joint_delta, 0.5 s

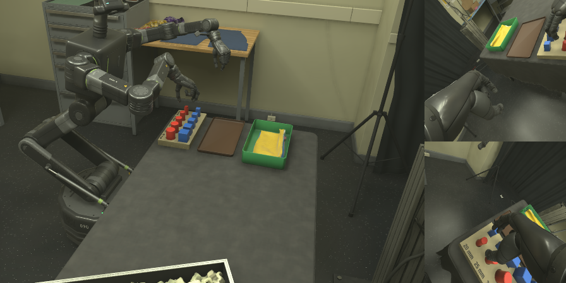R joints 90 18 -79 115 50 -86 66, 452 55 111, 0 0 -100, 89 46 0, 50, tips 15 15 124, 24 79 125, 6 79 125, -10 40 66, -22 39 60. L joints 90 69 -64 95 95 -71 -12, 544 347 183, 0 0 -100, -81 59 0, 16, tips 15 -25 124, 16 -68 126, 6 -44 74, -10 -40 66, -21 -39 60. Torso joints 176. Base. Camera 964 -1642 932, -19 84 -51, 97 24 4

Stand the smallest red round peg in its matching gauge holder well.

R540584553532571465498500t500500500i500500500m500500500r500500499l500500500 L500500500500500500500501t500500500i499500499m499500500r500500500l499500499 B500500500
